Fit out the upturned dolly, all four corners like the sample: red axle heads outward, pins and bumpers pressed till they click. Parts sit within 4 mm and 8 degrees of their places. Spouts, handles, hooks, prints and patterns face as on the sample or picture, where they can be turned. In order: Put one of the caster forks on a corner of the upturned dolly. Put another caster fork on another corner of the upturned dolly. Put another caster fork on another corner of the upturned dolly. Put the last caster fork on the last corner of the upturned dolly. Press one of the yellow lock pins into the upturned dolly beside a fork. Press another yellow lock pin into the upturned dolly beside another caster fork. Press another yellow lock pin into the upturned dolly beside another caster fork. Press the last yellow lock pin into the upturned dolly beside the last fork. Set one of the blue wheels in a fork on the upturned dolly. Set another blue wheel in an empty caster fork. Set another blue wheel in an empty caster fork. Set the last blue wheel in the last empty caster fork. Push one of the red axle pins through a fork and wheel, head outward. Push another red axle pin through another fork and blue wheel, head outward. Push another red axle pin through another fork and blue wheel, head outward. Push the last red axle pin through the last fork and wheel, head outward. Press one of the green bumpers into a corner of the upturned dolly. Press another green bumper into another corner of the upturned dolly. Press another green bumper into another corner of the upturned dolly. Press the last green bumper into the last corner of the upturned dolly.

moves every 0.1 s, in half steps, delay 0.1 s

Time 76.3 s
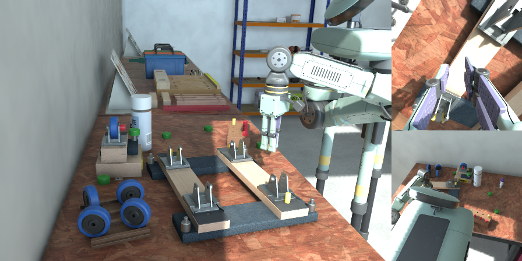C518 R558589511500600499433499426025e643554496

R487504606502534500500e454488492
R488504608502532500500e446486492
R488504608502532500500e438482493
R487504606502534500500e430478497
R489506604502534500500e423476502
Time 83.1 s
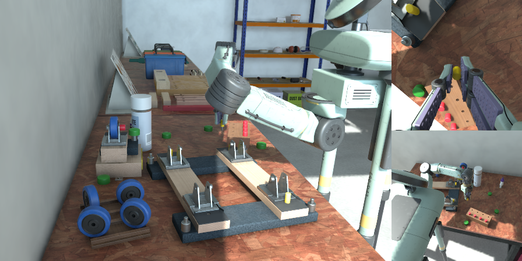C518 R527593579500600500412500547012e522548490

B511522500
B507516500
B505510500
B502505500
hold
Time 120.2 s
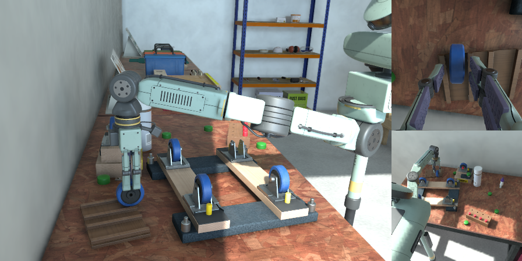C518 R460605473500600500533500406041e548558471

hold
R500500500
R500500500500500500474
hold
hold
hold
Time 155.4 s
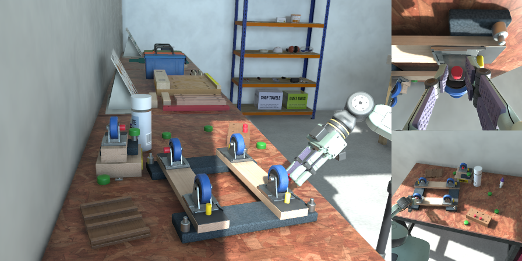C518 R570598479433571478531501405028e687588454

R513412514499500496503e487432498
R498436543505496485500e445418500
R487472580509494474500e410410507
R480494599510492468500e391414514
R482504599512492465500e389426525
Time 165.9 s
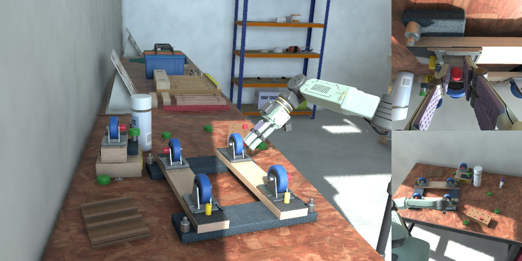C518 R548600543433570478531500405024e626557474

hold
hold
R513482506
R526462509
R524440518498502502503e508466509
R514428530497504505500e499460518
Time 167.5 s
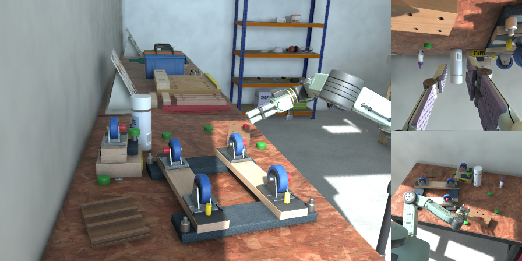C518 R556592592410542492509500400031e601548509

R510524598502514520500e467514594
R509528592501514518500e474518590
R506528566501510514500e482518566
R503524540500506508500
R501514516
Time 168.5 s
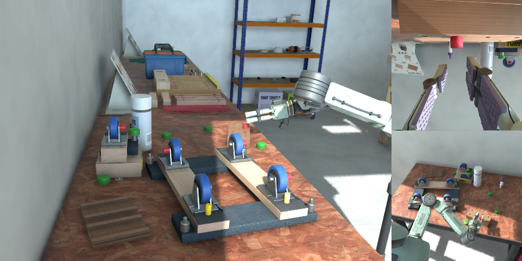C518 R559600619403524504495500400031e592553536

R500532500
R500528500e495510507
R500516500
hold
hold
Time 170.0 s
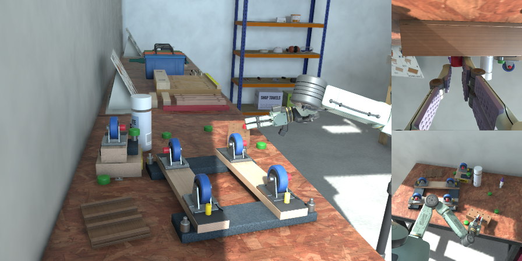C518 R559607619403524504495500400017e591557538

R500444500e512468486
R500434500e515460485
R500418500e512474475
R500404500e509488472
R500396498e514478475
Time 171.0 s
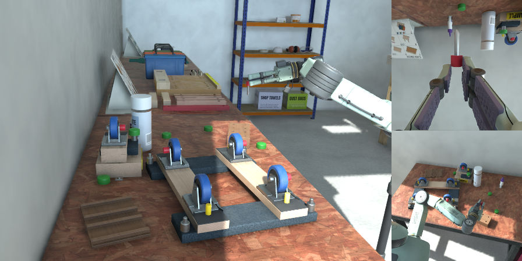C518 R559560619403525505495500400017e597545529

R500474502
hold
R500500500
hold
B501500500
B506501500
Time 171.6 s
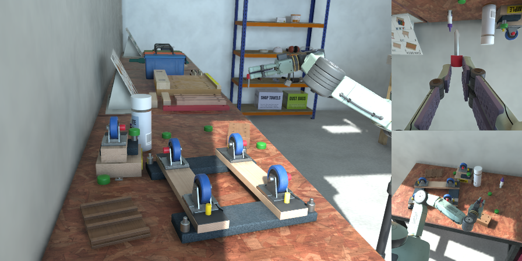C518 R559555619403524505495500400017e598543529

B515504500
B525506500
B535509500
B543511500
B551513499
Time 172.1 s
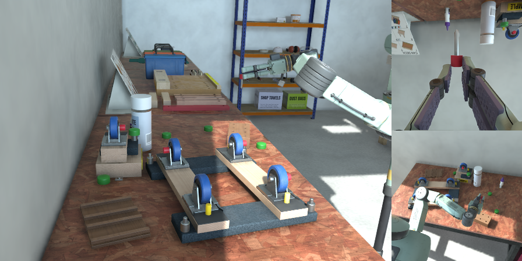C518 R550555615403524504495500400017e588543525

B557514499
B560514500
B564515500
B563516500
B564516499
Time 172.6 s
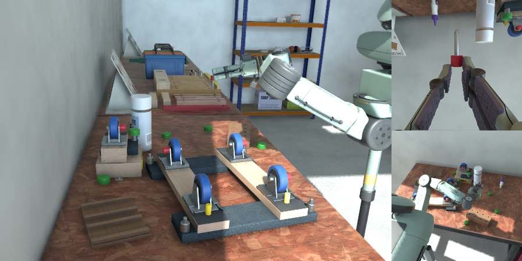C518 R519555604403524505495500400017e558543513

B561515499
B555514500
B550513500
R502498500 B543511500
B535508500
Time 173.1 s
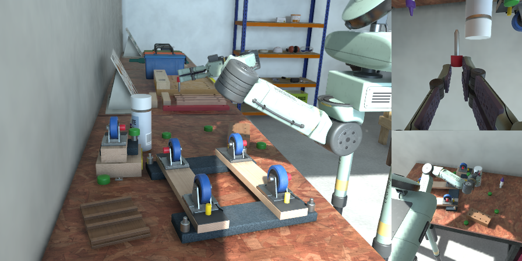C518 R486555591403524505495500400017e522543499

B526506500
B515504500
hold
hold
hold
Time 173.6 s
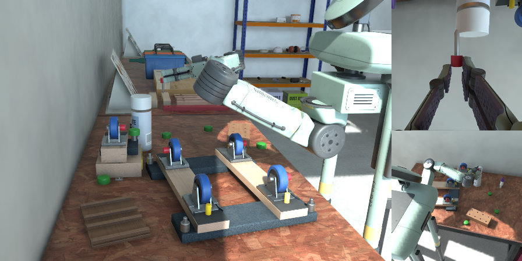C518 R476555587403524505495500400017e515543496

hold
hold
hold
R502498498
R501494482499498494500
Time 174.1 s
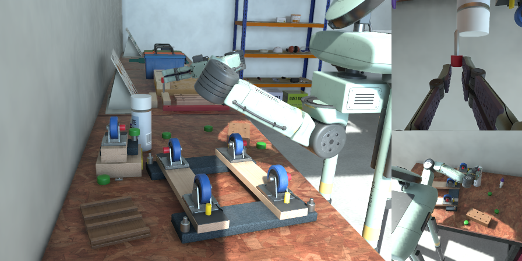C518 R477555587403524505495500400017e515543497

R500492459499496486500
R503496430500494478500e509510441
R503504408498494470500e513518426
R504508400500492465500e514526422
R503512396500490465500e518526423
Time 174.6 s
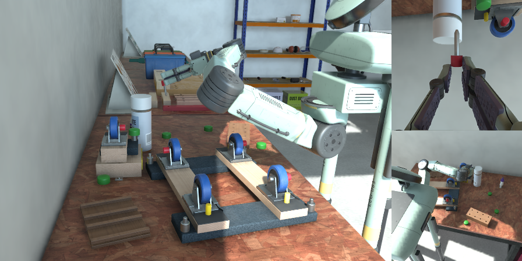C518 R478555570410543501499500400017e517546485

R505516395500490465500e537506418
R505518395500490465500e545500416
R505516395502492465500e554496419
R505518395502492465500e555502425
R505520397502492465500e560498432
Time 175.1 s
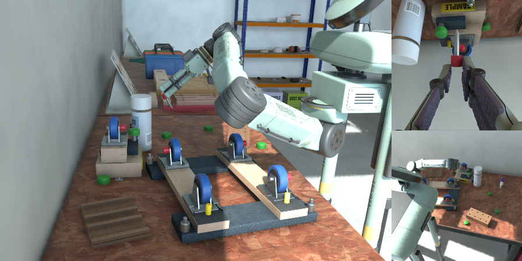C518 R479559542428569495507500400017e527549462

R505520399504492465500e558502438
R505518399504490467500e559496446
R505518399502490467500e552502454
R505518397504492465500e551500460
R505520399504492467500e551498466
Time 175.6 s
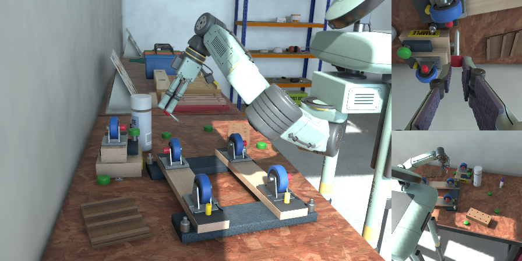C518 R481565511458590494515500401017e546550443

R505520397504492467500e543500471
R505520399506492466500e543492478
R505520399506492466500e535494483
R506520401504492469500e528492489
R506522401506492468500e523488494
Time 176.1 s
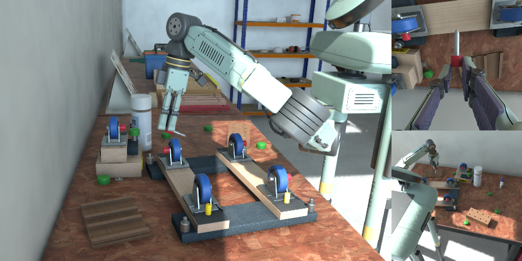C518 R483570485485599497522501402017e555549438

R506522401506492468500e509498496
R505524399506492468500e498506498
R505530406506492468500e499492504
R505544418507494472500e499488506
R504558434504496479500e498500502
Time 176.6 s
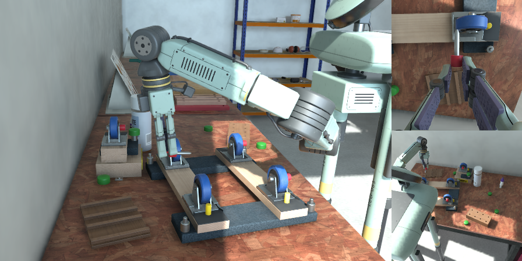C518 R484577458516599506529501404017e558548437

R501574461502496487500e500518492
R500580488e505532483
R500570498e507528484
R500548500e506522489
R500522502
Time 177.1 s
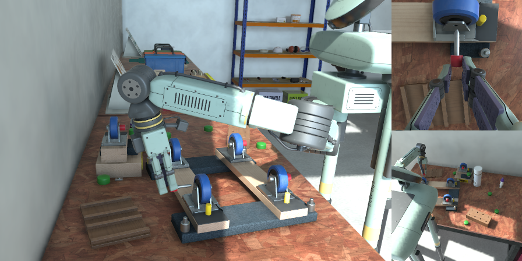C518 R485596451524597508531500405017e558553435

hold
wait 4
R502500500
hold
hold
hold
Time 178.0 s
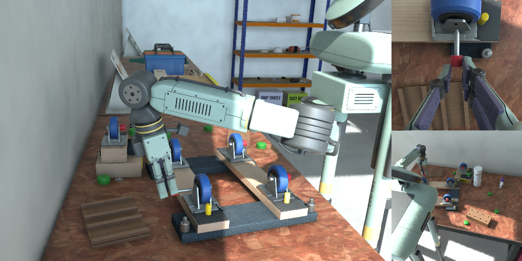C518 R485598451523597508531500405017e559554434

R505500505
R512502508500502500500
R516502507
R517500505
R520500507
R522500508
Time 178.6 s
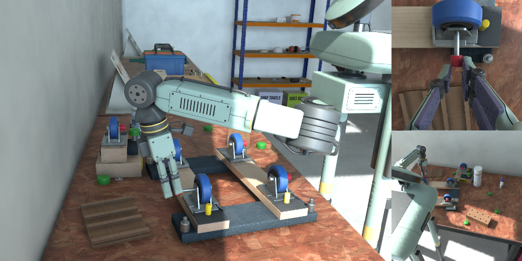C518 R488598453523597507530500405017e562554433

R524500508
R526500509
R524500508
R522500506e518494497
R520502507
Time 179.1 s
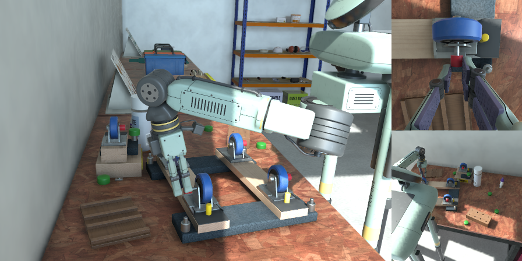C518 R494598455522597507530500405017e567554431

R517502505
hold
hold
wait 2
R500500500
R498500500500500500510
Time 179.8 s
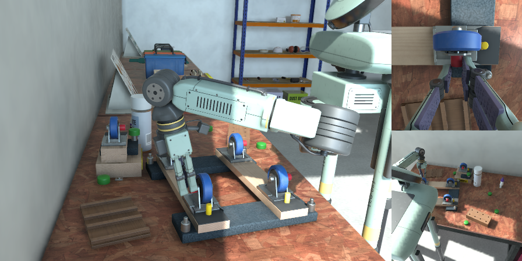C518 R497598456523597507530500405017e569553430

hold
hold
hold
hold
hold
R496478499
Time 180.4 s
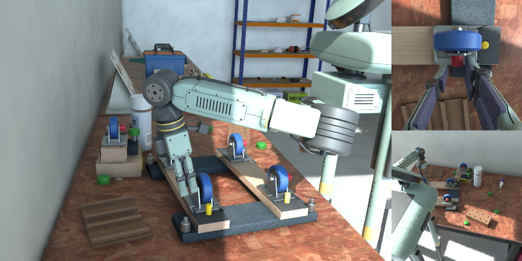C518 R496598456523597507530500405027e569553430

R489456498500500500526
R484436503500506500500e479468520
R480426512500512500500e472464526
R469442528498522502500e460474528
R458468538499532504500e452488527
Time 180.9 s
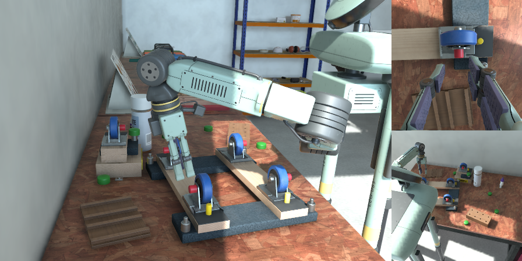C518 R493585457523597506526500403042e565547434

R451482544499536506500e448494528
R451486544499536506500e450496528
R451486542499536506500e451496530
R451488544501536506500e453496531
R451490544501534506500
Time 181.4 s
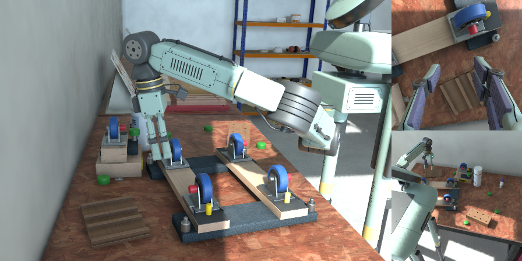C518 R480579468519598499494500400053e551545442

R453490541501534506500
R451490544501536506500
R451492544501536506500
R453492543501536508500
R453492541503534507500e466496537
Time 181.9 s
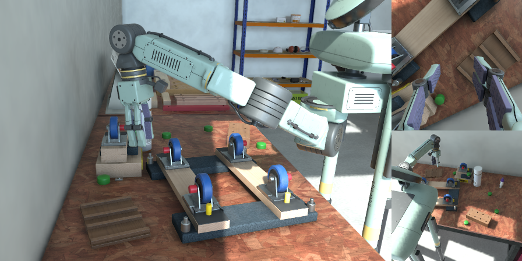C518 R467576480513599495461500408053e538546452

R453492541503534506500
R453492543503534506500
R452494546503536506500
R453494541503536506500
R451494544503536504500
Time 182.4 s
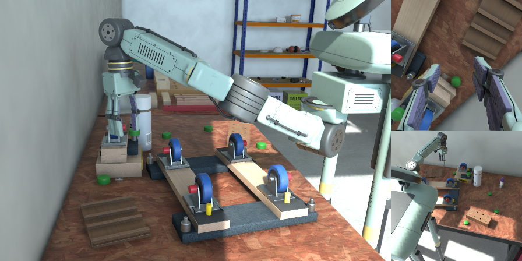C518 R454574492506600495432500426053e528546463

R451494544505536503500
R451496544505536505500
R453498543505534505500
R454502545505534503500
R455514541505532503500
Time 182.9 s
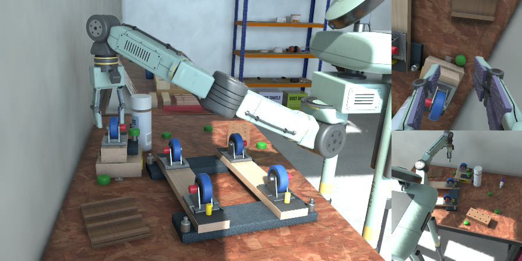C518 R440572504502600498411501454053e518547480

R469546528503522504500e486518515
R484580513500512502500e496534470
R494600501e501548449
R498602500e501550451
R500600500e502548457
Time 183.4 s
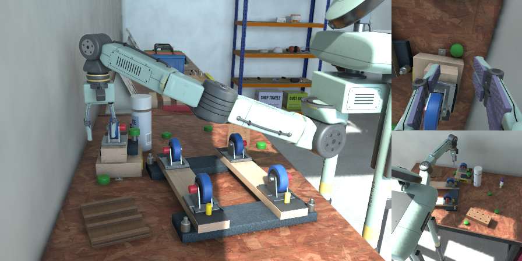C518 R433588510500600500404500470053e514555482

R500590500e502542467
R500572500
R500550500
R500522500
hold
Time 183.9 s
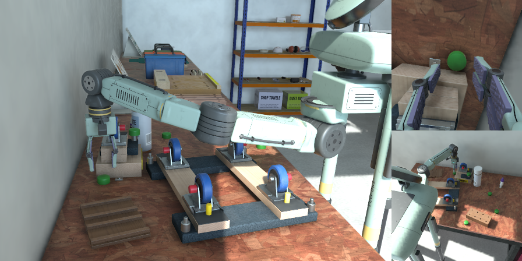C518 R433610510500600500405500470053e514566474

hold
R500518500
R500536500
R500542500
R500532500
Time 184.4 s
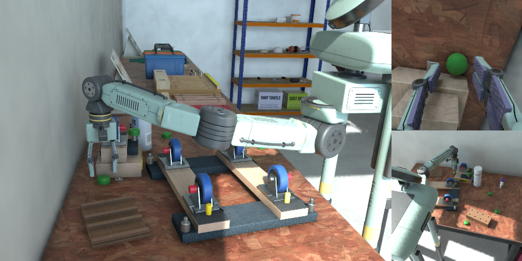C518 R433615510500600500405500470053e514568473

R500520500
R500506500
hold
R500498502500500500476
hold
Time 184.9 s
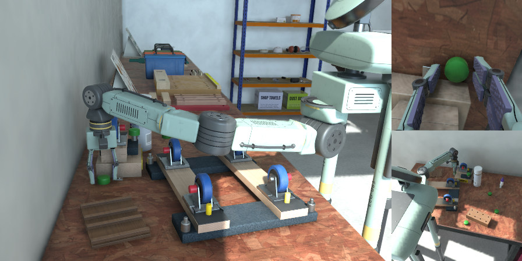C518 R433619510500600500405500470053e514571472

R500500500
hold
hold
hold
hold
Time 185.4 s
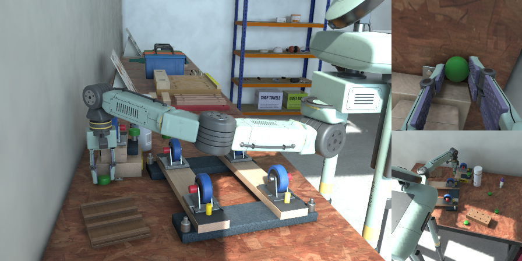C518 R433619510500600500405500470037e514571472

hold
R500478500
R500454500e503470507
R500426500
R500408500
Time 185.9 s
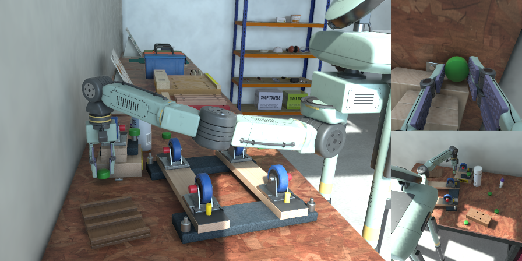C518 R433609510500600500405500470037e514565474

R500398500
R500396500
R502394500e502444544
R504398497e507442546
R515418483500490500500
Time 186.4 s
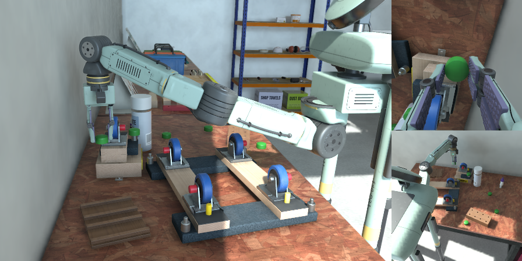C518 R433583510500600500405500470037e514554482

R530440464500480500500
R545470447500474500500
R557492434500468500500
R562504429500464500500e553500403
R560508432502464498500e555498416
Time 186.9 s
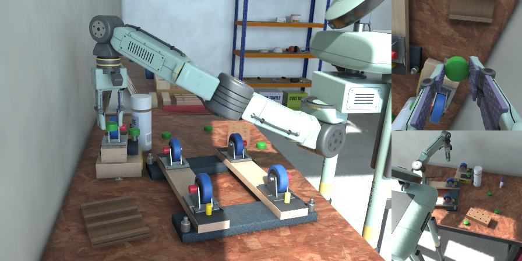C518 R445573497499600500414499449037e522547472

R560510432502464498500e557500424
R562512429500462498500e560502428
R560512430500462498500e561504434
R560512432502464498500e564504439
R560512432502464500500e567506443
